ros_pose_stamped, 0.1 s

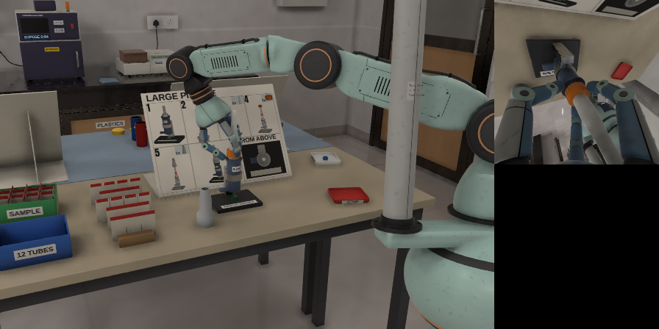R 301 506 151, -4 -46 -89, -9 -88 46, 40, tips 0 -30 147, 23 13 147, -23 13 147. Base. Camera -902 531 555, 94 -5 -35, -5 -100 1
pose: {position: {x: 0.3009, y: 0.5062, z: 0.1510}, orientation: {x: 0.970, y: -0.048, z: -0.010, w: 0.237}}
gripper: {position: 0.0395}
thumb: {thumb_x: 0.0000, thumb_y: -0.0299, thumb_z: 0.1466}
index: {index_x: 0.0230, index_y: 0.0131, index_z: 0.1467}
middle: {middle_x: -0.0235, middle_y: 0.0131, middle_z: 0.1470}
base: {forward: 0.0000, left: 0.0000, turn_left: 0.000}

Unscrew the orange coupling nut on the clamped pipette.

gripper: {position: 0.0104}
thumb: {thumb_x: 0.0000, thumb_y: -0.0159, thumb_z: 0.1416}
index: {index_x: 0.0070, index_y: 0.0041, index_z: 0.1387}
middle: {middle_x: -0.0045, middle_y: 0.0021, middle_z: 0.1380}
base: {forward: -0.0001, left: 0.0001, turn_left: 0.000}
